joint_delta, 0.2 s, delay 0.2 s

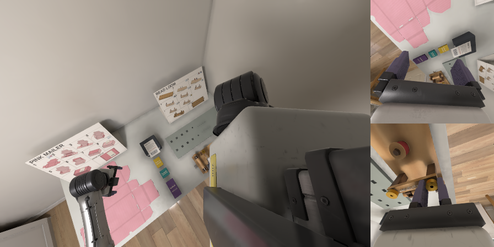R joints -42 21 -44 112 -17 -68 21, -12 -113 112, 0 0 -100, -52 86 0, 24. L joints 51 13 -69 87 51 -97 64, 497 4 328, 0 0 -100, 0 -100 0, 94. Torso joints 733. Base. Head -86 69. Camera 164 -56 976, 3 -36 -93, -100 -7 0

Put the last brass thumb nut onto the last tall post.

R392353680501480567816477 L500500500501500499500500
